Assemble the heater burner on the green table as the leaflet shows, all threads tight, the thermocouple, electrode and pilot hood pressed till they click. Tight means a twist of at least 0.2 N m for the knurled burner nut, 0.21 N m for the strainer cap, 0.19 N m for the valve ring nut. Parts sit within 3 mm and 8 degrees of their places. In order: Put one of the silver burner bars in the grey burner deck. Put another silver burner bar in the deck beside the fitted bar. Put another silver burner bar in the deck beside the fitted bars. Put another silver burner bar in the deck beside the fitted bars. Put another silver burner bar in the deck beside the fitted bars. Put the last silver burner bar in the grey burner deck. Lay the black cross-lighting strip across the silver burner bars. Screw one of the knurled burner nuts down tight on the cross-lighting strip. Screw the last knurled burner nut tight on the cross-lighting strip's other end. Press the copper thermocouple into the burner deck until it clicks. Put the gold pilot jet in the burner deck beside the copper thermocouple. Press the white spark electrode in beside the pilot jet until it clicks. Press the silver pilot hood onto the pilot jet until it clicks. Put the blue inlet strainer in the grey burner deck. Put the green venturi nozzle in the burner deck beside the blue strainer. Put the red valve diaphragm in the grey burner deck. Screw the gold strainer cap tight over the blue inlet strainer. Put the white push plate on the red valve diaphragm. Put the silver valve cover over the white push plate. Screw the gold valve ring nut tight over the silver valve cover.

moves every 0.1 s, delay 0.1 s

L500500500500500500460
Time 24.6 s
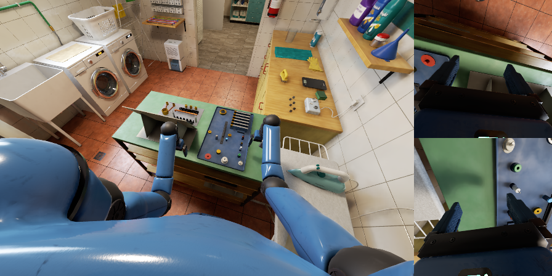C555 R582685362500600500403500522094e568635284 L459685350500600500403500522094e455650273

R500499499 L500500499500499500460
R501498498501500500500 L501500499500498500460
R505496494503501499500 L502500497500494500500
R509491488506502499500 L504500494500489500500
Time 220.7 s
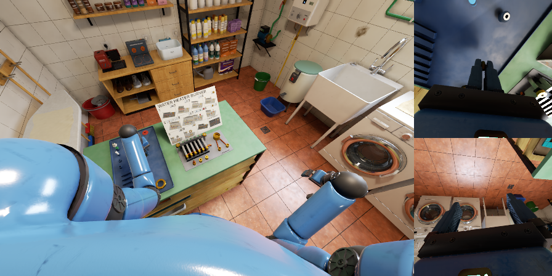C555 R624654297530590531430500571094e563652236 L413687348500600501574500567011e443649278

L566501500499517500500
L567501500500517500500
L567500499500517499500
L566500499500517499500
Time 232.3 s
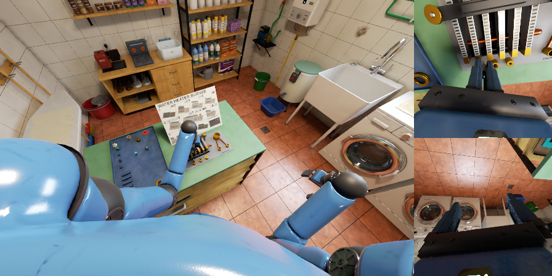C555 R624654297530590531430500571094e563652236 L484687354499600500599501511011e461648280

L540522498500510499500
L524519499500506499500
L512512500
L505506500500501500500
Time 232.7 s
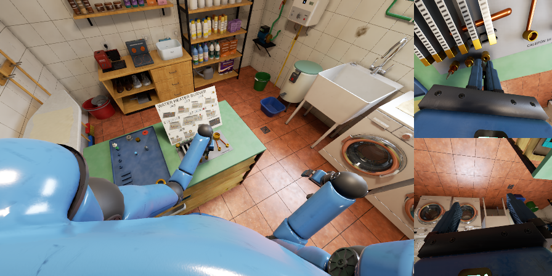C555 R624654297530590531429499571094e563652236 L501694353500600500600500496011e466647282

hold
L500500500
hold
L500501500
L500505500
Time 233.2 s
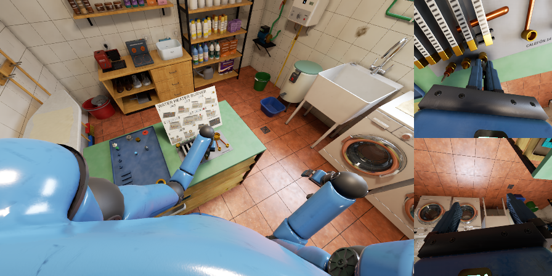C555 R624654297530590531429499571094e563652236 L503695353500600500600500495011e467647282

L499509500
L499508500
L500506500
hold
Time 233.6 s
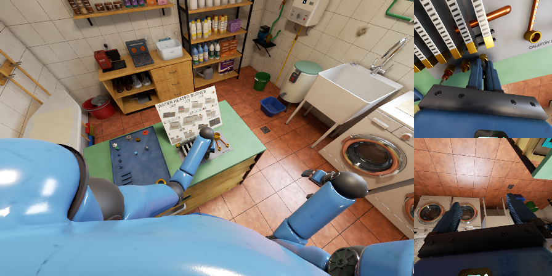C555 R624654297530590531429499571094e563652236 L503698353500600500600500495011e467647282

hold
hold
hold
L500502500
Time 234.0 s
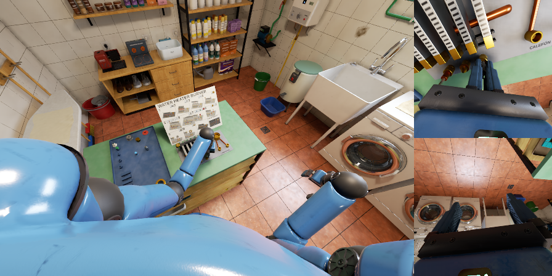C555 R624654297530590531429499571094e563652236 L503699353500600500600500495011e467647282

L500505500
L500507500
L500508500
L500508500
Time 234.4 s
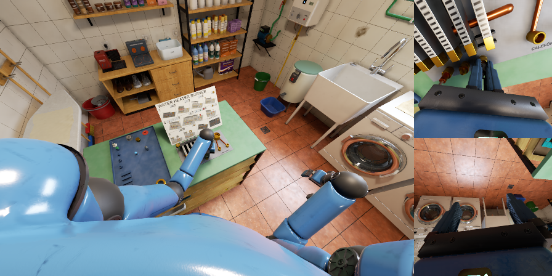C555 R624654297530590531429499571094e563652236 L503702353500600500600500495011e467647282

L500507500
L500509500
L500510500
L500509501500500500500
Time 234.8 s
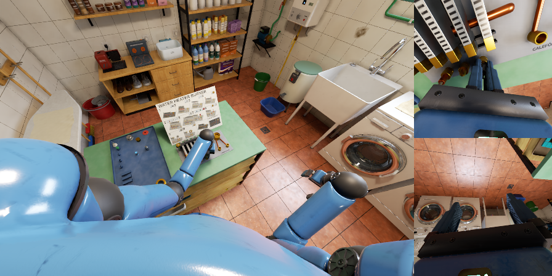C555 R624654298530590531429499571094e563652237 L503702354500600500600500495011e467647283

hold
L500506501
L500502501
L500500501
L500498501
L500497501
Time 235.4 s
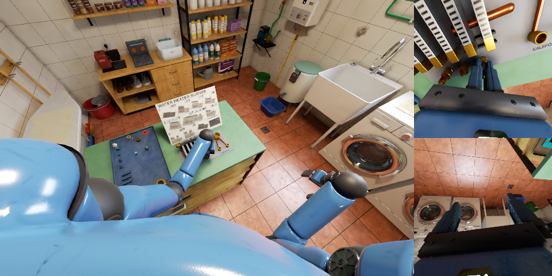C555 R624654297530590531429499571094e563652236 L503702353500600500600500495011e467647282

hold
hold
L500500500
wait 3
L500500500500500500523
hold
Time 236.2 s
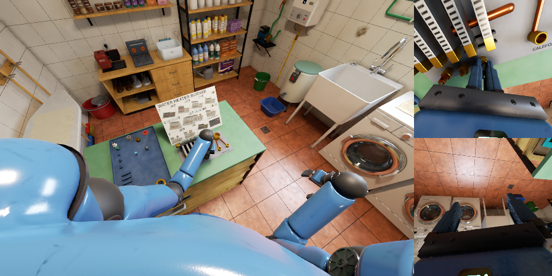C555 R624654297530590531429499571094e563652236 L502702353500600500600500495011e467647281

hold
hold
hold
hold
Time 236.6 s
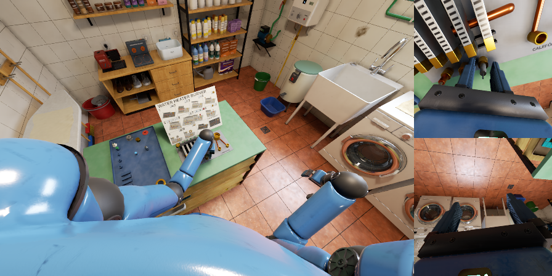C555 R624654297530590531429499571094e563652236 L503702353500600500600500495034e467647281

L500499499
L500497500
L500493501
L500487501
L497479500500499500500
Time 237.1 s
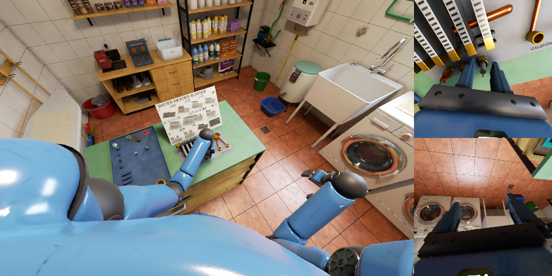C555 R624654297530590531429499571094e563652236 L503701353500600500600500495034e467647282

L491468501500498500500
L480466503500495500500
L464477506499491500500
L450490508499488500500
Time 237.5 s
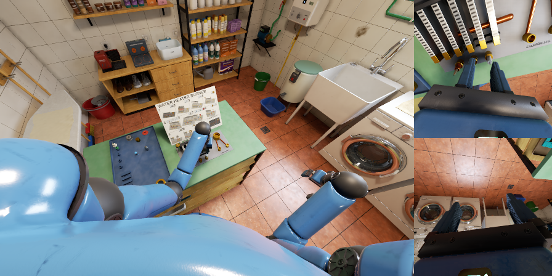C555 R624654297530590531429499571094e563652236 L496687354500600501600500501034e466647282

L443497510500486500500
L440500510500485501500
L440500510500484501500
L440500510500484500500
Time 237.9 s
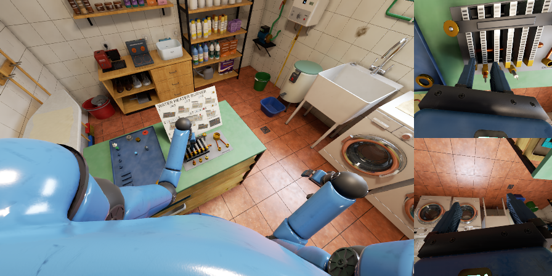C555 R624654297530590531429499571094e563652236 L471686358500600500597500523034e459648282

L440501511500485500500
L439503511500485501500
L439505511500484501500
L439508510500484501500
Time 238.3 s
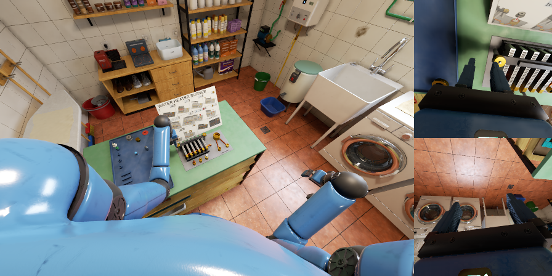C555 R624654297530590531429499571094e563652236 L448686362501600500591499542034e452647285

L439509511500485501500
L440509511500485501500
L441509511501485501500
L445509509501486501500
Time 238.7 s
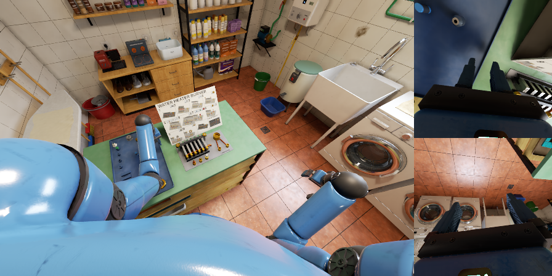C555 R624654297530590531429499571094e563652236 L418691367501600500577500564034e443644291

L455507508500489501500
L467505506500492501500
L481503504500495501500
L492502502
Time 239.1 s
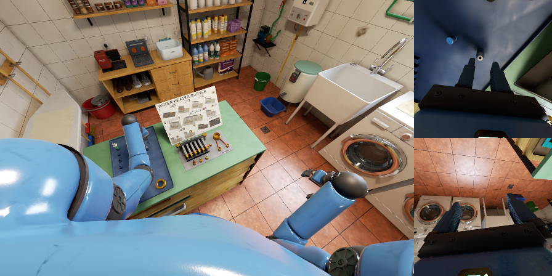C555 R624654297530590531429499571094e563652236 L401694370500600500566500575034e435640297

hold
hold
hold
hold
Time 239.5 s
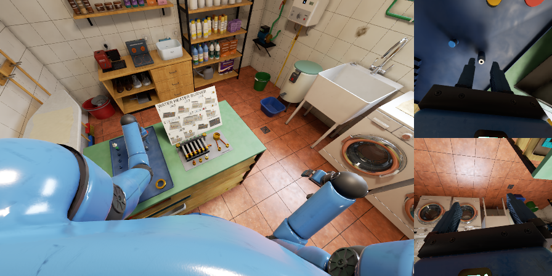C555 R624654297530590531429499571094e563652236 L399694370500600500565500576034e434639298

L499508499
L498517498
L499523497500499500500
L499524499
